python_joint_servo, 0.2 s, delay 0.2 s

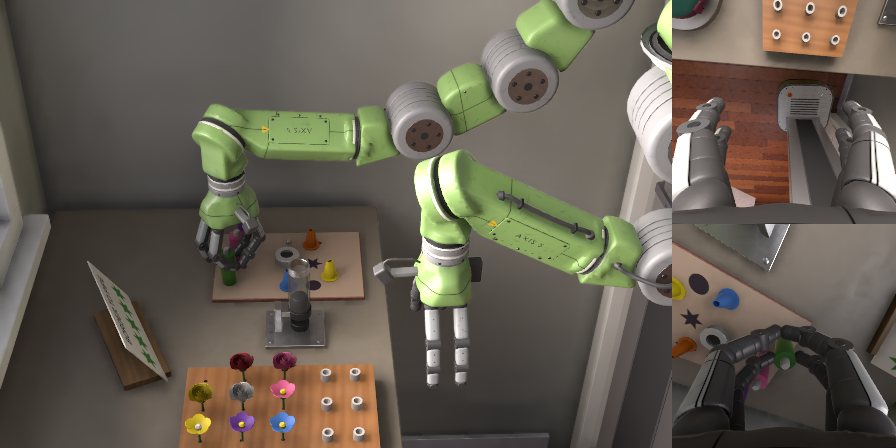R joints -2 32 19 46 140 119 113, 629 -181 73, 0 0 -100, 88 47 0, 0, tips 18 -9 143, 18 4 140, -18 19 146, -18 -18 146. L joints -5 -61 95 83 108 162 -158, 346 176 207, 0 0 -100, 0 -100 0, 126, tips 18 74 147, 18 -74 147, -18 -74 147, -18 74 147. Torso joints 745. Base. Camera 573 1171 1168, -7 -79 -60, -100 8 0
right.servo_j([-0.030, 0.552, 0.327, 0.801, 2.441, 2.071, 1.981])
right.gripper.move(0.000)
right.move_thumb(0.018, -0.009, 0.143)
right.move_index(0.018, 0.004, 0.140)
right.move_middle(-0.018, 0.019, 0.146)
right.move_ring(-0.018, -0.018, 0.146)
left.servo_j([-0.080, -1.060, 1.656, 1.456, 1.881, 2.824, -2.751])
left.gripper.move(0.126)
left.move_thumb(0.018, 0.074, 0.147)
left.move_index(0.018, -0.074, 0.147)
left.move_middle(-0.018, -0.074, 0.147)
left.move_ring(-0.018, 0.074, 0.147)
torso.move(0.745)
base.move(0.000, 0.000, 0.000)

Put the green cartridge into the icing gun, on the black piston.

right.servo_j([-0.040, 0.486, 0.459, 0.852, 2.330, 2.255, 1.880])
right.gripper.move(0.022)
right.move_thumb(0.018, -0.019, 0.147)
right.move_index(0.018, 0.019, 0.146)
right.move_middle(-0.018, 0.019, 0.147)
right.move_ring(-0.018, -0.019, 0.146)
left.servo_j([-0.080, -1.062, 1.656, 1.458, 1.881, 2.823, -2.751])
